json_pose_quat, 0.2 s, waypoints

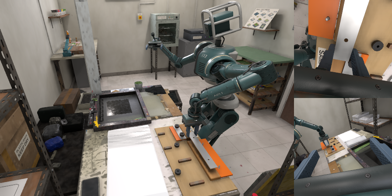R 467 -229 375, 7 100 -7, 100 -7 -5, 110. L 231 472 66, 1 0 -100, 96 29 1, 34. Base. Camera 406 1254 701, 7 -88 -47, -100 -7 -2
{"right": {"position": [0.467, -0.229, 0.375], "rotation": [0.477, -0.547, -0.485, -0.488], "gripper": 0.110}, "left": {"position": [0.231, 0.472, 0.066], "rotation": [0.002, 0.596, 0.803, 0.002], "gripper": 0.034}, "base": [0.000, 0.000, 0.000]}

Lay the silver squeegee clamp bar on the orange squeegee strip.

{"left": {"position": [0.218, 0.480, 0.064], "rotation": [-0.001, 0.596, 0.803, 0.003], "gripper": 0.000}}
